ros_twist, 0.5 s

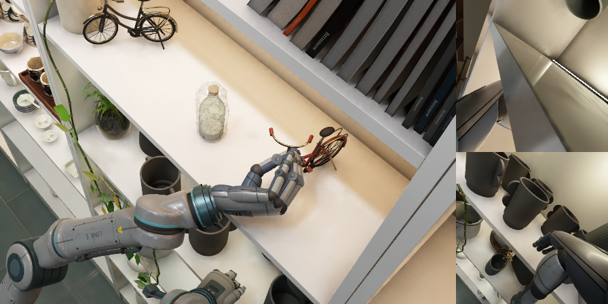R 409 -123 40, 0 0 -100, 100 0 0, 93, tips 15 -10 122, 21 103 119, 4 105 123, -13 105 119, -28 101 98. L 534 -164 460, 95 -1 31, 2 100 -4, 0, tips 16 -41 121, 19 -57 121, 4 -52 122, -12 -50 118, -27 -53 107. Camera 95 -308 1098, 50 29 -82, 58 -81 7

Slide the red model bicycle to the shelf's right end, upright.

right_twist: {linear: {x: 0.000, y: 0.000, z: 0.000}, angular: {x: 0.00, y: 0.00, z: 0.00}}
right_gripper: {position: 0.093}
right_thumb: {thumb_x: 0.000, thumb_y: 0.000, thumb_z: 0.000}
right_index: {index_x: 0.000, index_y: 0.000, index_z: 0.000}
right_middle: {middle_x: 0.000, middle_y: 0.000, middle_z: 0.000}
right_ring: {ring_x: 0.000, ring_y: 0.000, ring_z: 0.000}
right_little: {little_x: 0.000, little_y: 0.000, little_z: 0.000}
left_twist: {linear: {x: 0.000, y: 0.000, z: 0.000}, angular: {x: 0.00, y: 0.00, z: 0.00}}
left_gripper: {position: 0.000}
left_thumb: {thumb_x: -0.007, thumb_y: 0.054, thumb_z: 0.026}
left_index: {index_x: -0.002, index_y: -0.034, index_z: 0.012}
left_middle: {middle_x: -0.001, middle_y: -0.019, middle_z: 0.007}
left_ring: {ring_x: 0.000, ring_y: -0.006, ring_z: 0.001}
left_little: {little_x: 0.000, little_y: -0.004, little_z: 0.000}
